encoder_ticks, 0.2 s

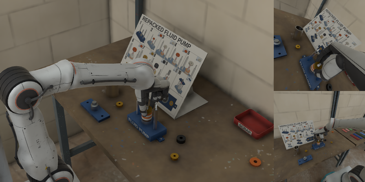R joints -6 -13 124 21 46 -65, 510 144 101, 2 2 -100, 78 63 3, 30, tips 21 37 177, 34 87 179, 9 90 177, -14 57 91, -30 56 82. Torso joints 369. Base. Camera -153 -884 1104, 41 68 -60, 86 -52 0
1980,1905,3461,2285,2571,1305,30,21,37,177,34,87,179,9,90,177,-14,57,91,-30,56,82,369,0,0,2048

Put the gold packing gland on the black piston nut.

1982,1893,3432,2249,2612,1324,15,22,49,174,33,79,176,8,86,176,-14,57,87,-29,57,78,369,0,0,2048
